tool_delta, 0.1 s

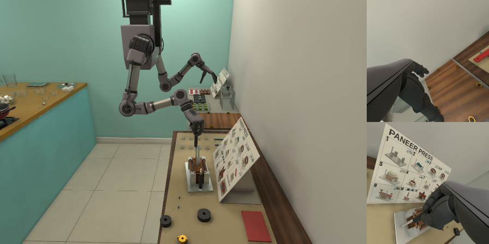R 76 566 1096, 1 100 -10, 75 -7 -66, 8, tips 15 33 124, 21 55 125, 5 58 125, -12 43 56, -28 40 51. L 199 452 1763, 0 100 0, -100 0 5, 96, tips 15 12 123, 26 -105 124, 5 -106 125, -16 -106 122, -40 -102 103. Base. Camera 788, 0 41 91, 100 0 0

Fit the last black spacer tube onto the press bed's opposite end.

R500501503500500500492t502518494i499493498m500489494r500500500l500500500 L500500500t500500500
